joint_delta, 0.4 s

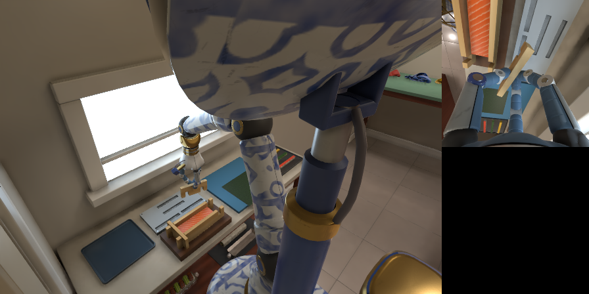R joints 19 24 16 97 -7 59 11, 524 -44 144, 1 1 -100, 98 -20 0, 6, tips 0 -18 146, 7 5 145, -5 5 146. Torso joints 534. Base. Camera -149 341 798, 67 -52 -54, -62 -78 -1

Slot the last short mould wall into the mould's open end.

R495458467535532502633494t500511494i489492492m512492492 B500500500
